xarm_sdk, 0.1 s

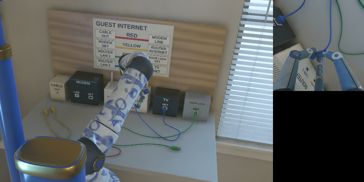R 634 -57 89, 9 -18 -98, -53 82 -20, 2, tips 0 -16 146, 2 4 142, -3 6 143. Base. Camera -609 -237 848, 87 12 -47, 16 -99 4
arm.set_servo_cartesian([634.4, -56.9, 89.1, -168.3, -1.0, -147.5])
arm.set_gripper_position(15)
arm.move_thumb(0.0, -16.2, 146.2)
arm.move_index(2.1, 3.6, 142.1)
arm.move_middle(-3.4, 6.4, 142.7)
base.move(0.0, 0.0, 0.0)

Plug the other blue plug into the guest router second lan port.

arm.set_servo_cartesian([632.1, -60.6, 100.2, -154.7, -9.4, -145.0])
arm.set_gripper_position(111)
arm.move_thumb(0.0, 10.3, 130.6)
arm.move_index(-19.4, -10.9, 122.6)
arm.move_middle(18.1, -10.6, 122.7)
